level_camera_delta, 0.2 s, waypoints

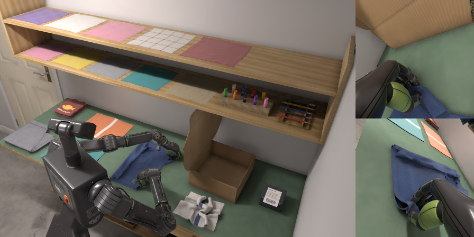R -208 1370 1241, -3 100 5, -54 -6 84, 9, tips 16 39 121, 21 61 123, 4 66 124, -13 65 122, -28 67 109. L -22 1369 1468, 5 100 -2, -100 4 -4, 12, tips 16 -36 121, 21 -61 124, 4 -66 124, -13 -64 122, -27 -67 109. Base. Camera 1384, 0 58 82, 100 0 0

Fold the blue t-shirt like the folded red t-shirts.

R499502502500500500491t500505499i500496500m500496500r500494500l500495500 L499502500500500500488t500493499i500506499m500505500r500506500l500506500 B500500500
